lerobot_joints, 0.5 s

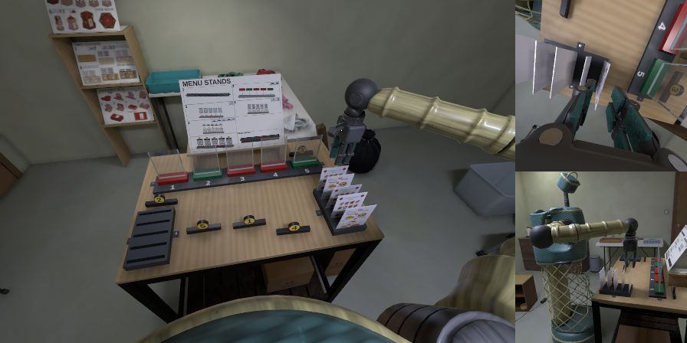R joints 109 82 73 116 93 91 -48, 595 -501 172, 0 0 -100, 99 -16 0, 30. Torso joints 686. Base. Head -19 44. Camera 128 -28 672, 68 -23 -69, -32 -95 0
{"j1.pos": 109.3, "j2.pos": 82.1, "j3.pos": 73.3, "j4.pos": 115.6, "j5.pos": 93.4, "j6.pos": 91.3, "j7.pos": -47.8, "grip.pos": 27, "t1.pos": 685.6, "forward.pos": 0.0, "left.pos": 0.0, "turn_left.pos": 0.0, "pan.pos": -18.9, "tilt.pos": 44.0}

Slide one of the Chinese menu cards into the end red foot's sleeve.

{"j1.pos": 107.2, "j2.pos": 81.9, "j3.pos": 70.9, "j4.pos": 116.0, "j5.pos": 91.3, "j6.pos": 87.3, "j7.pos": -47.3, "grip.pos": 21, "t1.pos": 685.6, "forward.pos": 0.0, "left.pos": 0.0, "turn_left.pos": 0.0, "pan.pos": -18.9, "tilt.pos": 44.0}
